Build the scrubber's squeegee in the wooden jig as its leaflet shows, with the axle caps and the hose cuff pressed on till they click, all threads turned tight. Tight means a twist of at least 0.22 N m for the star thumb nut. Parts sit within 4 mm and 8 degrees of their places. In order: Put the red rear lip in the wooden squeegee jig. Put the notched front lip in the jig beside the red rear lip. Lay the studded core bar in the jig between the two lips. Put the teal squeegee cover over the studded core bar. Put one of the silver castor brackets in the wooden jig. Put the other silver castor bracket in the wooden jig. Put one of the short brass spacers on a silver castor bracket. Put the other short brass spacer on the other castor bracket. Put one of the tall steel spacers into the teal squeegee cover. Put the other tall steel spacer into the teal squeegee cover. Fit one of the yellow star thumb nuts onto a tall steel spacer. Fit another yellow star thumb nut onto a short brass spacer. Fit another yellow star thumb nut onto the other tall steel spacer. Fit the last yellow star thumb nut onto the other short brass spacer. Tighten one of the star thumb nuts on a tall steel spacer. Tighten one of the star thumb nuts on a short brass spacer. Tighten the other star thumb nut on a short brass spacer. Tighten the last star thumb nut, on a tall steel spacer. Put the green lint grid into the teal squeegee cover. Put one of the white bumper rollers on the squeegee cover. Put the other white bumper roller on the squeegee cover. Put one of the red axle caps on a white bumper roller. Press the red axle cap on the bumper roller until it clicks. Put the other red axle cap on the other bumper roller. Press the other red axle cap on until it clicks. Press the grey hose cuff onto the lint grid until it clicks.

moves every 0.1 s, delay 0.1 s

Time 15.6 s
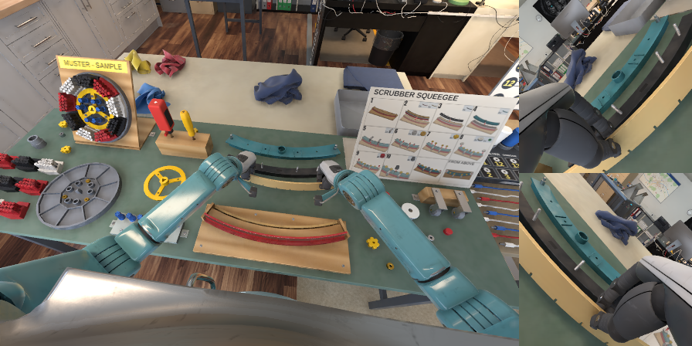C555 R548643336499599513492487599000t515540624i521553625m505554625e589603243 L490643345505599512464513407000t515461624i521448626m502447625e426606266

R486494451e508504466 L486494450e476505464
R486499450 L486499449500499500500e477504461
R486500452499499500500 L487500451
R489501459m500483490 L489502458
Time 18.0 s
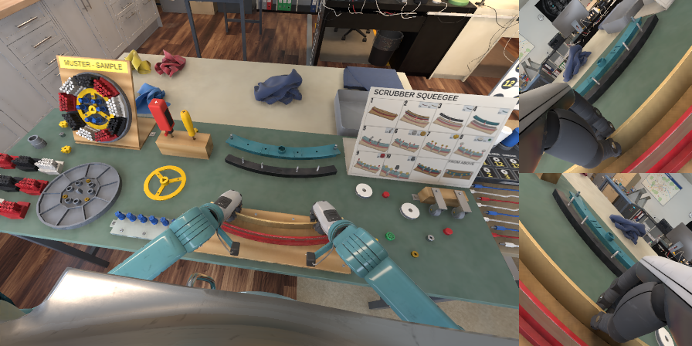C555 R540647308498599513491487599000t515540624i521553625m503554625e591605221 L482647316505599512465513407000t515460624i521448626m505447625e413607243

R500503500 L501503500
R500506499501501500500 L501507500501501500500
R500508499 L501508500
R500508500t504533482i499478488m502486492 L500507500t505464481i497527486m500512494
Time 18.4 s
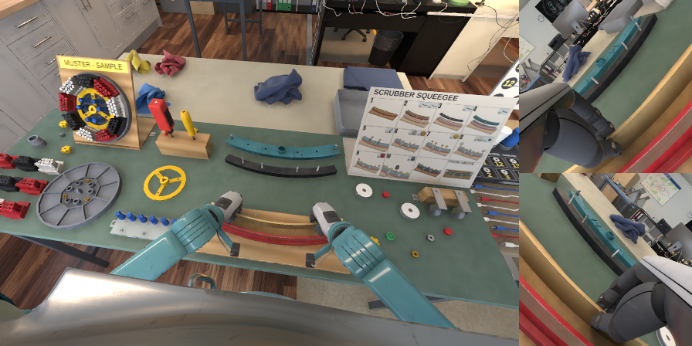C555 R541649308499599514492486599000t515540624i521553625m503554625e590606220 L482649316505599513465514407000t515460624i521448626m505447625e413607242

Rt501512496i500492497m501495498 L500505500t501487495i499510496m500504498
Rt500499500i500501500m500501500 Lt500501500i500499500m501500500
Rt500499500i500501500 L500501500t500501500i500499500m501499500
Rt500499500i500502500m499502500 Lt500502500i500499500m500498500
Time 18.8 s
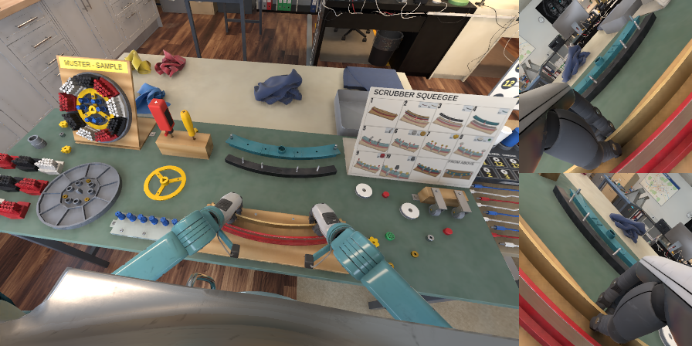C555 R540650308498599514492486599003t514538624i521555625m503555625e590606220 L482650316505599513465514408002t515462624i522445627m505445626e413607242

Rt500499500i500502500m500502500 Lt500502500i500499499m500498499
Rt500496500i500505500m500505500 Lt500506500i500494499m500495499
Rt501495500m501504500 Lt500507501i499492499m500495500
Rt501494500 Lt501508500i499494499
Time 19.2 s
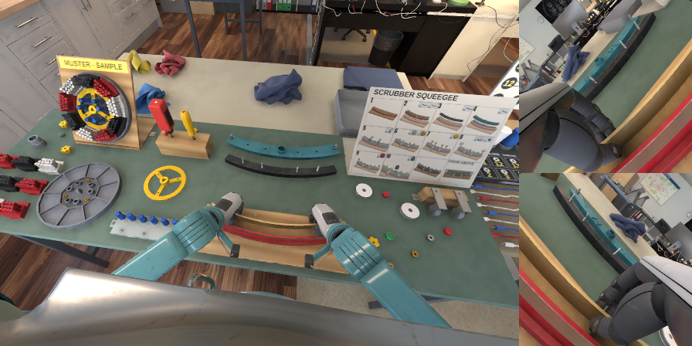C555 R540650308498599514492486599009t515536624i521559625m503560625e589606220 L482650316505599513465514408009t515464624i521440626m505440625e413607242

Rt501494501 Lt501508501i500498500m500499501
Li500501500
R500501500 Lt500506501
R501501501 L500501501
L500501502
